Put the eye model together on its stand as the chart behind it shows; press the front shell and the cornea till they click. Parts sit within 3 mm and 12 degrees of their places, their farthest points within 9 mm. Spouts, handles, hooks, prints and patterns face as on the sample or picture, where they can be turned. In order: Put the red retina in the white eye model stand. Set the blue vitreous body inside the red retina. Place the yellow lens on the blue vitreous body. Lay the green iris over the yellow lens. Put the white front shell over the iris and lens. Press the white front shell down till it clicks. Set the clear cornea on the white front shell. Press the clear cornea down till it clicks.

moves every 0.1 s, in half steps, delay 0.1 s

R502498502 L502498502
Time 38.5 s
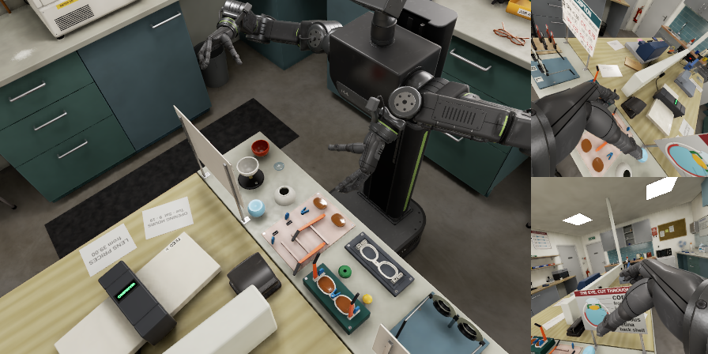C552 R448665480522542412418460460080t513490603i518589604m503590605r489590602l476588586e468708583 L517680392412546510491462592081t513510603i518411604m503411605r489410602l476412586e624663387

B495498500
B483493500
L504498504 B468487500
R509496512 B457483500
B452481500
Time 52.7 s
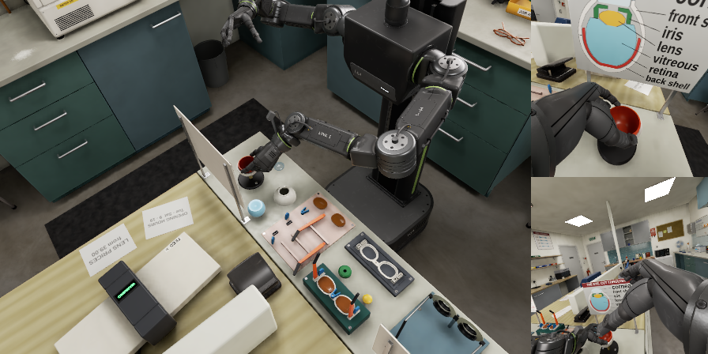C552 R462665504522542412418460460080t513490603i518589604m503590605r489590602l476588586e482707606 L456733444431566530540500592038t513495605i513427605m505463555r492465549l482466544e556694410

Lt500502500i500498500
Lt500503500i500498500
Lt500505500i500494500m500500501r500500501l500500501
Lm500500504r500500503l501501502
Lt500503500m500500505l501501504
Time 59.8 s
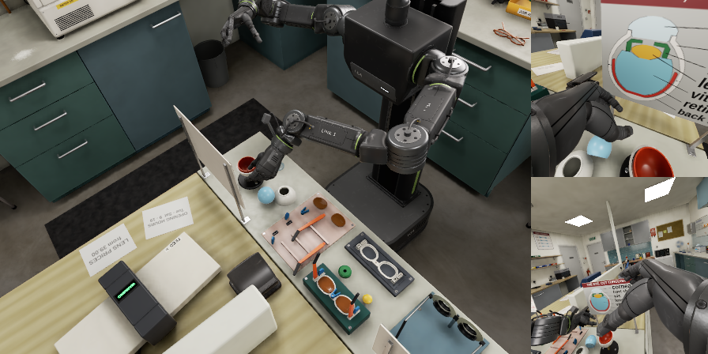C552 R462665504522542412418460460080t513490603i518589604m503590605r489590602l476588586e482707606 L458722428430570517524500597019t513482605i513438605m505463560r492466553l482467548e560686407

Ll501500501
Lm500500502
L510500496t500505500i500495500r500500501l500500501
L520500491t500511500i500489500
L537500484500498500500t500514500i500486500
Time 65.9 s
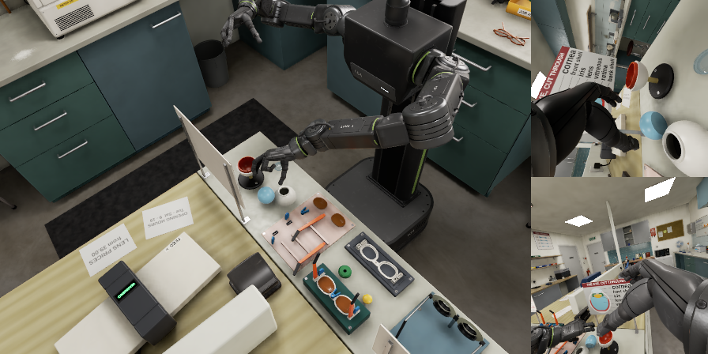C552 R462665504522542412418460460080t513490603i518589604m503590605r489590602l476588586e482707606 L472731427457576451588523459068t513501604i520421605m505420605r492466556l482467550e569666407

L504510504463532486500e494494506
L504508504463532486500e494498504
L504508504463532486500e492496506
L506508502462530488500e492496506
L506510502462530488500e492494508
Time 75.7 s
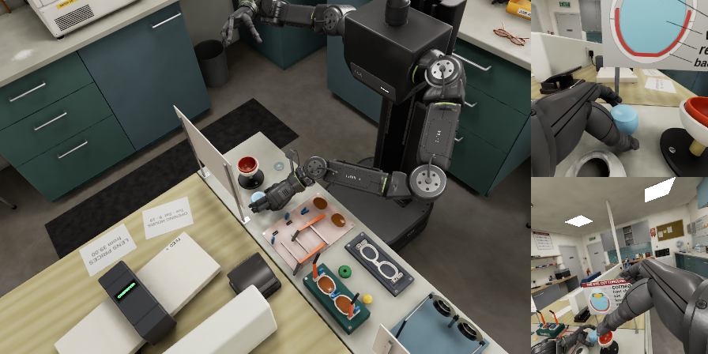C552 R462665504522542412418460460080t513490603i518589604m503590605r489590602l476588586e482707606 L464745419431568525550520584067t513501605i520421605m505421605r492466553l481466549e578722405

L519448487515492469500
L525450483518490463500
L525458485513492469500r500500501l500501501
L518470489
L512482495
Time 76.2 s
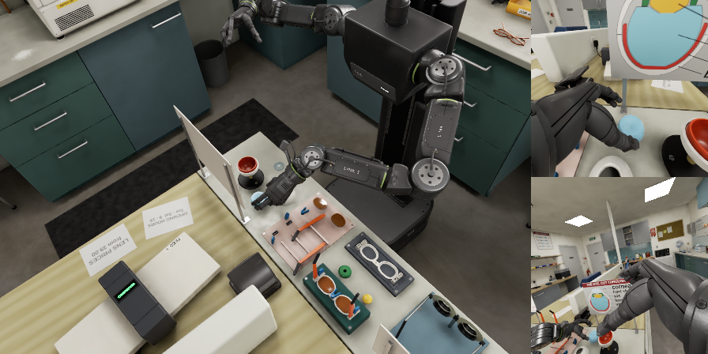C552 R462665504522542412418460460080t513490603i518589604m503590605r489590602l476588586e482707606 L468736416444578529548502588067t513501605i520421605m505421605r492466555l482467550e576712402

hold
hold
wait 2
Li500499500m500501500
Lt500502500i498497500m499511498
Lt500506500i496493500m499528487
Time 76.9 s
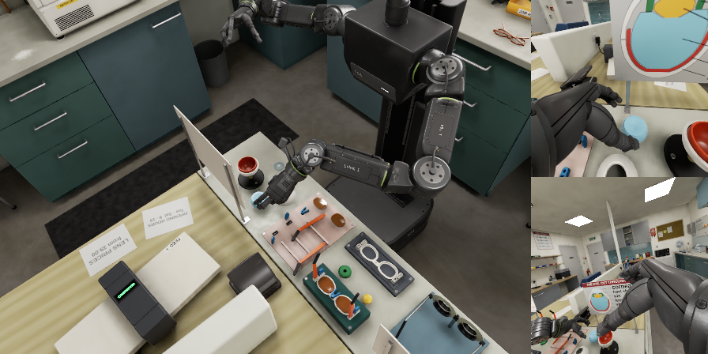C552 R462665504522542412418460460080t513490603i518589604m503590605r489590602l476588586e482707606 L468735415445579529547500588067t513501605i520420605m505422605r492466555l482467550e576711402

Lt500508499i494492499m499537469
Lt500507498i495494498m500527464
Lt500504499m501513476
Lm501503488
Lm501501494
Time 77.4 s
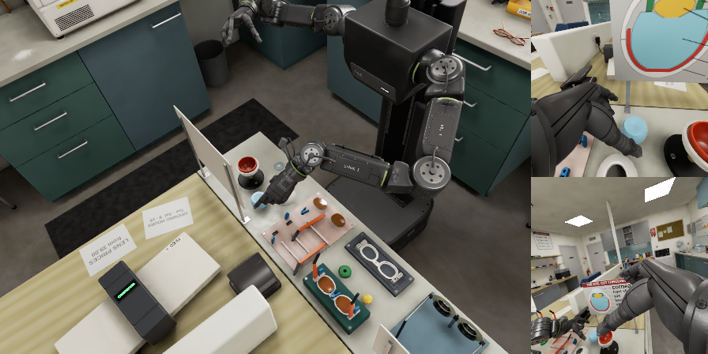C552 R462665504522542412418460460080t513490603i518589604m503590605r489590602l476588586e482707606 L468735415445579529547500588061t513510603i513411604m505463567r492466555l482467550e576711402

hold
hold
L496506504t500495501i500510502
L488514507t500489501
L477528513t500492501i500509501
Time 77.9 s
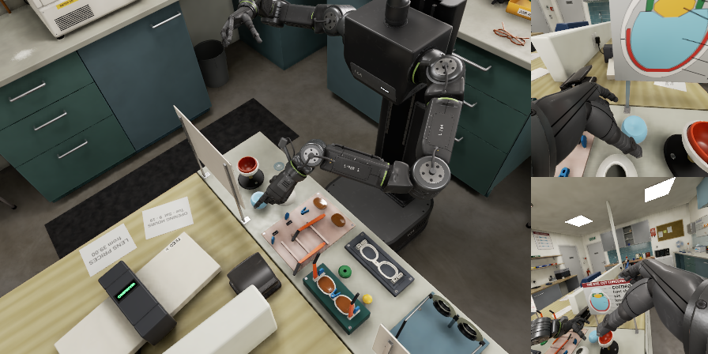C552 R462665504522542412418460460080t513490603i518589604m503590605r489590602l476588586e482707606 L468736416445579529547500588052t513505604i513418605m506463562r492466555l482467550e575712402

L473538517t500495500i500504500e469512517
L477544515t500498500i500503500
L486540509500500500500t500492501i500507501m500500499r500500499l501500499
L496532504t500498500i500502500m499500500r500501500l501500500
L502524502i500498500
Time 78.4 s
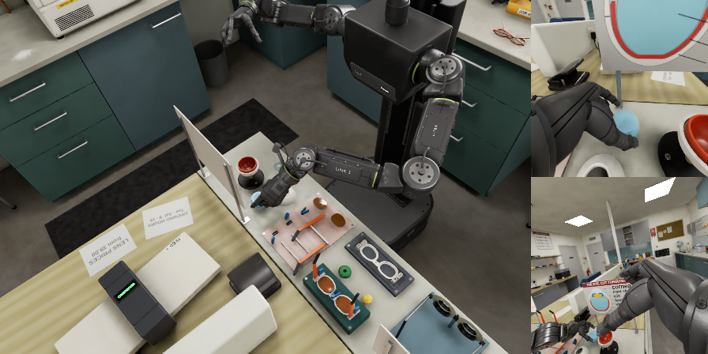C552 R462665504522542412418460460080t513490603i518589604m503590605r489590602l476588586e482707606 L463744418446579529547500588039t513496605i513427606m505463562r492466555l482467550e571715405

Lm500500501
L502506500
Lt500501500
Lt500498500i500501500
Lt500492500i500507500
Lt500489500i500510500
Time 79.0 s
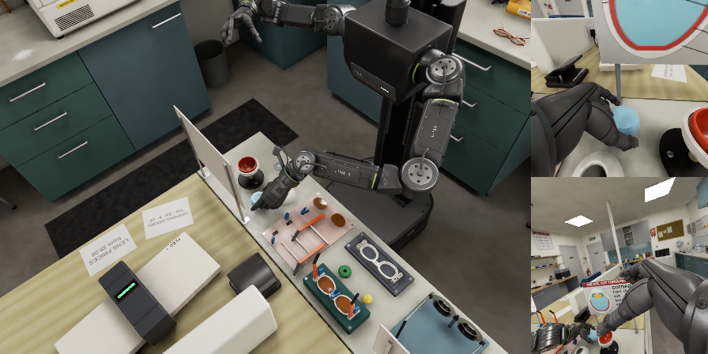C552 R462665504522542412418460460080t513490603i518589604m503590605r489590602l476588586e482707606 L463746418446579529547500588041t513497605i513424606m505463563r492467555l483467550e571716405

Lt500490500i500510500
Lt500501500i500502500
Lt500498500i500503500m500500499r500499499l500500499
Lt500493499i500507499m500500497r500500498l500500498
Lt501489499i501510499r500500497
Lm500500497l501500498
Lt500486498i501513498m500500497r500500498l501500498
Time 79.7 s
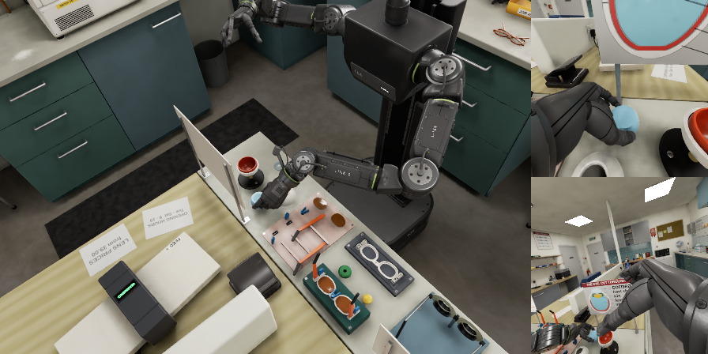C552 R462665504522542412418460460080t513490603i518589604m503590605r489590602l476588586e482707606 L463746418446579529547500588030t513490604i513432606m505463559r492467553l483467548e571716405

Lr500500498
Lm500500497r500500498l500500498
Lr500500498l500500498
hold
Lm500500498r500499498l500499498
L502494500
L502486500
L502472502t501488499m500499498r500499499l500499499
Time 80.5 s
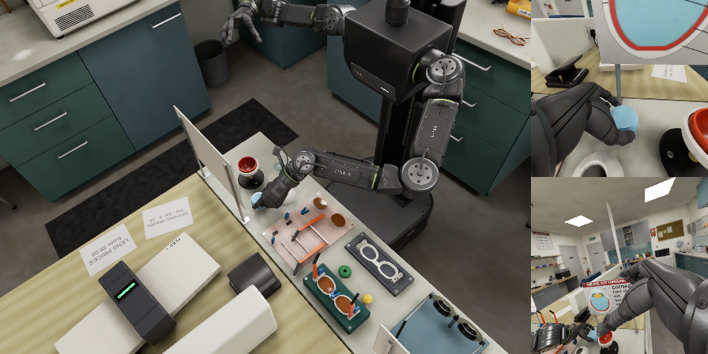C552 R462665504522542412418460460080t513490603i518589604m503590605r489590602l476588586e482707606 L463745418446579529547500588029t512489604i513432605m505463554r492466549l482466544e571716405

L502454504
L502434510
L497414522
L490404544r499499499l500499500e464454504
L483406567
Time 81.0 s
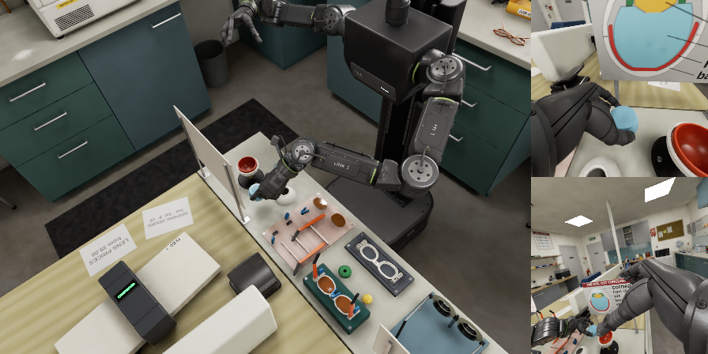C552 R462665504522542412418460460080t513490603i518589604m503590605r489590602l476588586e482707606 L462732421446579529547500588030t512489605i513432605m505462552r492465548l482465543e569710405

L478422589e437448523
L474448605e433440529
L474476601e439436529
L479502583e449448528
L488514556e469466519
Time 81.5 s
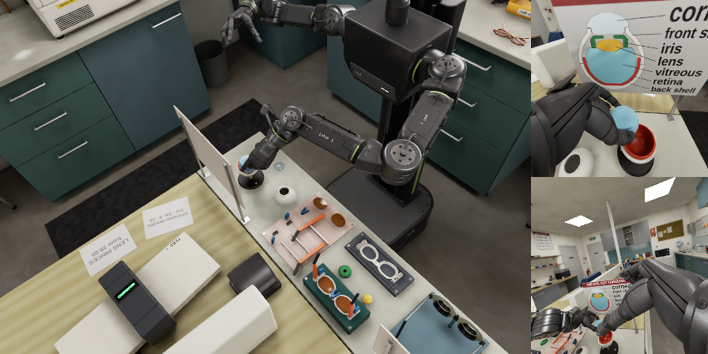C552 R462665504522542412418460460080t513490603i518589604m503590605r489590602l476588586e482707606 L456723440446579529547500588030t512489605i513432605m505462552r491464547l482465543e557699410

L497516530
L501510512
hold
hold
hold
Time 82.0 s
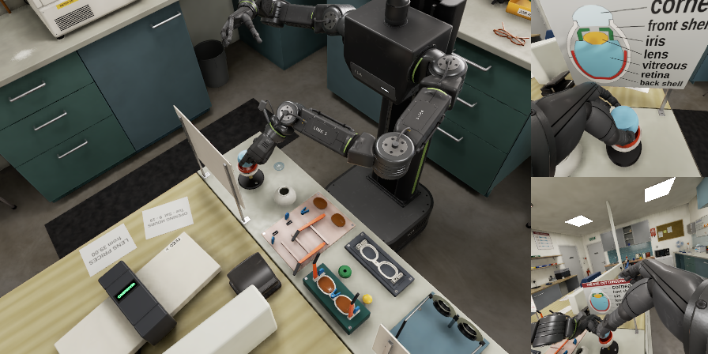C552 R462665504522542412418460460080t513490603i518589604m503590605r489590602l476588586e482707606 L456725444446579529547500588030t512489605i513432605m505462552r491464547l482465543e555697411

hold
L502508500
L502518500
L502526500
L502528500
L504524500
